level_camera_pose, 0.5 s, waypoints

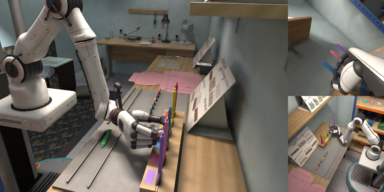R 94 368 557, 99 2 -11, -11 -8 -99, 2, tips 26 49 155, 26 81 157, 9 64 89, -14 61 79, -31 59 72. Base. Camera 1315, 1 42 91, 100 -3 0
R524592389599502489489492401002t500500500i500500500m500500500r500500500l500500500 B500500500

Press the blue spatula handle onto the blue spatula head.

R524592389599502489489492401007t500496500i500504500l501500501
